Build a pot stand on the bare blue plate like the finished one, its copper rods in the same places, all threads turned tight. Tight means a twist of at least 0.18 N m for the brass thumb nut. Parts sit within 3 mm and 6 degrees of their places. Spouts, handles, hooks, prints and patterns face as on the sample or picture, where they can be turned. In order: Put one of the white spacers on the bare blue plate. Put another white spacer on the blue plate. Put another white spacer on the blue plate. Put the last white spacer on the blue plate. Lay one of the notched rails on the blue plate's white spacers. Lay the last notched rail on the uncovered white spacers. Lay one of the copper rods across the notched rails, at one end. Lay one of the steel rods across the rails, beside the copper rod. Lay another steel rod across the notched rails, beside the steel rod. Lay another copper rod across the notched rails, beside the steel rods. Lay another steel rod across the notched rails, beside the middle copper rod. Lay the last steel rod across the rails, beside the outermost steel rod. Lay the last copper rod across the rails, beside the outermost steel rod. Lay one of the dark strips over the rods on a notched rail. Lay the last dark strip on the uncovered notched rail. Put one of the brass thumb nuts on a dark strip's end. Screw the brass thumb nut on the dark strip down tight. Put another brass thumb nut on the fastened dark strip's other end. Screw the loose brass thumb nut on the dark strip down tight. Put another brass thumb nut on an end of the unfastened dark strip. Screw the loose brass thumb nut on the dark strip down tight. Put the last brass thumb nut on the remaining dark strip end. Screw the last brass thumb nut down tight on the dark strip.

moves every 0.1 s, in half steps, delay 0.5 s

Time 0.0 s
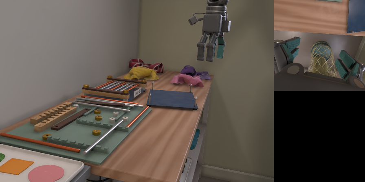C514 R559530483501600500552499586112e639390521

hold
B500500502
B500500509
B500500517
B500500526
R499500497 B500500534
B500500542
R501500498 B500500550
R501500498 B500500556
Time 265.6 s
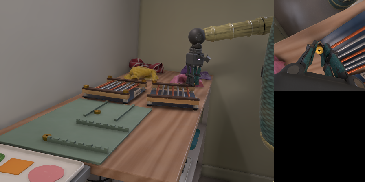C514 R571573605500600500415500448022e689492598

R501498498500600500500
R501498498500600500500
R501498498501602498500
R501498498499602497500
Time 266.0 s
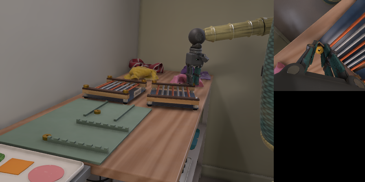C514 R571573605500600500401500487022e689492598

R499498497498600499500
R501498498501600498500
R501498498499602497500
R501498498499602497500e497502501
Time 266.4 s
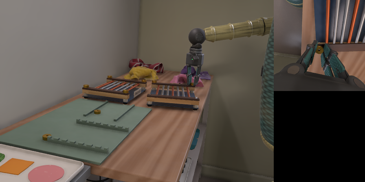C514 R571573605500600500420500560022e689492598

R501498498499600497500
R501498498498602499500
R501498498498602499500
R501498498499598497500
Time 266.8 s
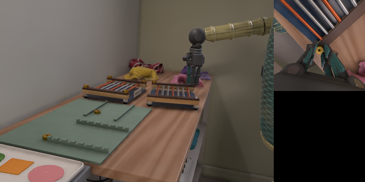C514 R571573605500600500484500599022e689492598

R499498497498582499500
R499498497500568500500
R501498498500560500500
R501498498500558500500
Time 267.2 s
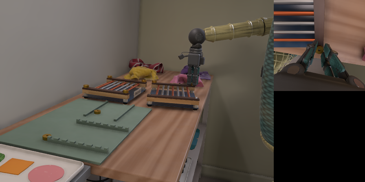C514 R571573605500600500558500582022e689493598

R501498498500558500500
R499498497500558500500
R499498497500558500500
R499498497500558500500
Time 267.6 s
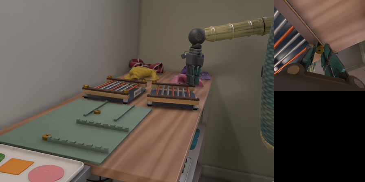C514 R571573605500600500594500535022e689492598

R499498497501558498500
R501498498499558497500
R499498497498558499500e497504501
R499498497501558498500
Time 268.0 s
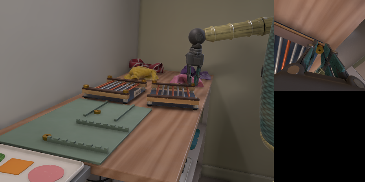C514 R571573605500600500600500491022e689492598

R501498498501558498500
R499498497500556500500
R499498497500534500500
hold
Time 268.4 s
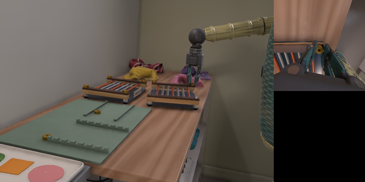C514 R571573605500600500588500453022e689492598

hold
R499498497498500499510
R499498497498492499500
R499498497500456500500
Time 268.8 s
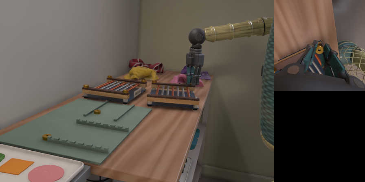C514 R571573605500600500557500418022e689492598

R501498498500418500500
R501498498500400500500
R500500500500398500500
R500500500500398500500
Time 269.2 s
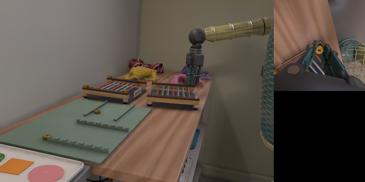C514 R571573605500600500557500418028e689492598

R501498498500398500500
R499498497500396500500e504506500
R499500497500396500500
R500500500500398500500
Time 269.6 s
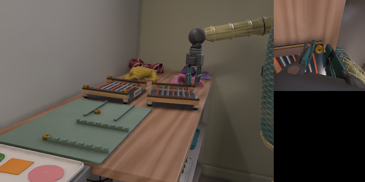C514 R571573604500600500594500465032e689491598

R500498500499398502500
R499498497499398502500
R499498497500404500483
R500500500500440500500
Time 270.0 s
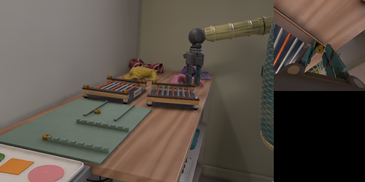C514 R571573604500600500591500542032e689492598

R500500500500480500500
hold
hold
R499500497500500500491
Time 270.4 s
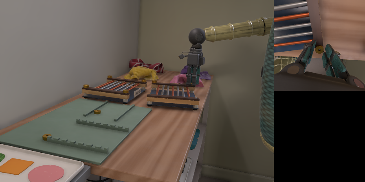C514 R571573604500600500536500593032e689492598

hold
hold
R501498498500542500500
R501498498501584498500
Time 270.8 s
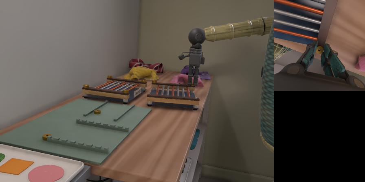C514 R571573605500600500519500598022e689492598

R501498498501586498500
R499498497501572498500
R499498497501566498500
R501498498501564498500
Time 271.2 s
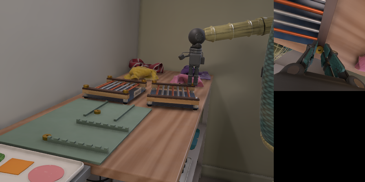C514 R571573605500600500523500597022e689492598

R501498498501562498500e502506501
R501498498501562498500
R501498498501564498500
R499498497501562498500
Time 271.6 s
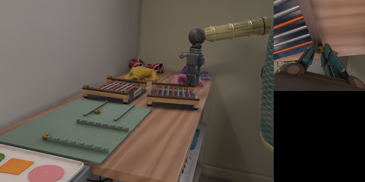C514 R571573605500600500575500566022e689491598

R499498497500492500500
hold
hold
hold
